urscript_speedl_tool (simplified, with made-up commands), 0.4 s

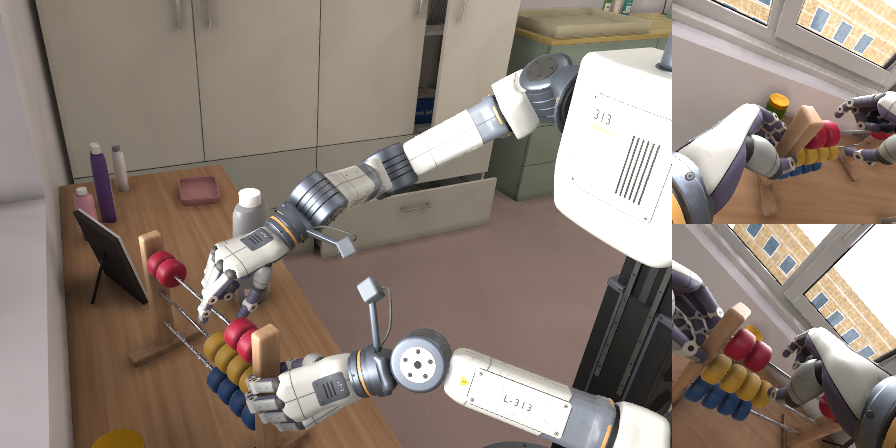R -143 536 650, -38 90 -21, -66 -42 -62, 36, tips 15 12 124, 15 82 125, 6 44 74, -10 40 66, -22 39 59. L -69 575 567, -58 53 61, 72 0 69, 31, tips 15 -24 124, 21 -69 125, 4 -70 125, -13 -65 121, -27 -66 109. Camera 749, 2 50 87, 100 -4 0

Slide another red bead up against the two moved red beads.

right: speedl(in_tool([0.088, 0.000, -0.009, 0.00, 0.17, -0.02]), a=5)
right: rq_move(160)
right: set_thumb([0.000, 0.000, 0.000])
right: set_index([0.000, 0.000, 0.000])
right: set_middle([0.000, 0.000, 0.000])
right: set_ring([0.000, 0.000, 0.000])
right: set_little([0.000, 0.000, 0.000])
left: speedl(in_tool([0.000, 0.000, 0.000, 0.00, 0.00, 0.00]), a=5)
left: rq_move(212)
left: set_thumb([0.000, 0.000, 0.000])
left: set_index([0.000, 0.000, 0.000])
left: set_middle([0.000, 0.000, 0.000])
left: set_ring([0.000, 0.000, 0.000])
left: set_little([0.000, 0.000, 0.000])
